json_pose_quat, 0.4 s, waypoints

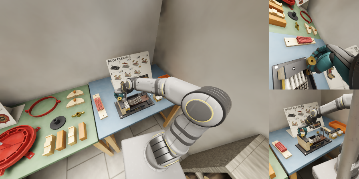R 417 151 144, 0 -1 -100, 70 71 0, 23, tips 11 22 104, 20 58 105, 5 57 105. Base. Camera 18 140 658, 66 -16 -74, -23 -97 0
{"arm": {"position": [0.417, 0.151, 0.144], "rotation": [0.002, 0.379, 0.925, -0.002], "gripper": 0.023, "thumb": [0.011, 0.022, 0.104], "index": [0.020, 0.058, 0.105], "middle": [0.005, 0.057, 0.105]}, "base": [0.000, 0.000, 0.000]}

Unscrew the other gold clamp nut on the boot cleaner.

{"arm": {"position": [0.416, 0.153, 0.142], "rotation": [-0.003, -0.125, 0.992, 0.000], "gripper": 0.008, "thumb": [0.014, 0.039, 0.099], "index": [0.019, 0.047, 0.102], "middle": [0.005, 0.048, 0.101]}}
